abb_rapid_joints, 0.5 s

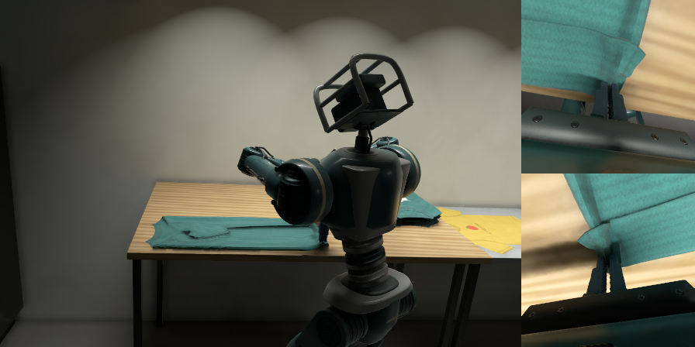R joints 96 54 -113 108 -93 72 -93, 431 -254 41, 0 -1 -100, 55 84 -1, 7. L joints 92 -13 -107 103 -92 73 82, 241 -129 40, 0 -1 -100, -55 -83 1, 4. Torso joints 398. Base. Camera -721 1010 695, 73 -62 -28, -63 -77 7
T_ROB_R: MoveAbsJ [95.5,54.1,-112.7,107.9,-92.7,72.2,-93.1], vmax, fine, tool0;
T_ROB_R: g_MoveTo 7.0;
T_ROB_L: MoveAbsJ [91.6,-13.1,-106.5,102.5,-92.2,72.5,82.2], vmax, fine, tool0;
T_ROB_L: g_MoveTo 4.1;
Set_torso [397.6];
Set_base [0.0,0.0,0.0];

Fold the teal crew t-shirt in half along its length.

T_ROB_R: MoveAbsJ [93.4,55.0,-113.5,107.8,-95.0,69.7,-93.3], vmax, fine, tool0;
T_ROB_R: g_MoveTo 6.2;
T_ROB_L: MoveAbsJ [89.3,-15.4,-109.0,99.9,-94.3,71.0,82.7], vmax, fine, tool0;
T_ROB_L: g_MoveTo 14.1;
Set_base [0.0,-0.1,0.0];
